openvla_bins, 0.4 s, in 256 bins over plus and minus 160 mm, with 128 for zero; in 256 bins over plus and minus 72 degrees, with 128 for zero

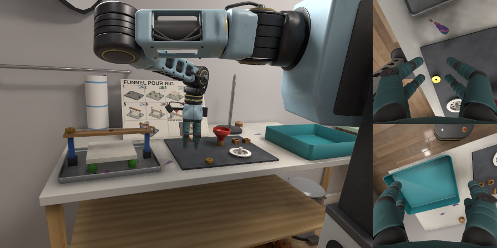R 569 -142 839, -5 96 26, -100 -5 -4, 112, tips 19 -66 131, 19 66 131, -19 66 131, -19 -66 131. L 14 60 731, -7 96 26, -4 -26 96, 39, tips 19 28 131, 19 -28 131, -19 -27 131, -19 27 131. Base. Camera 338, 6 -96 -26

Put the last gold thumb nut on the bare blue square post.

128 128 128 128 128 128 255 128 128 128 128 128 128 128 128 128 128 128 128 180 149 143 129 117 125 88 128 128 128 128 128 128 128 128 128 128 128 128 128 128 128
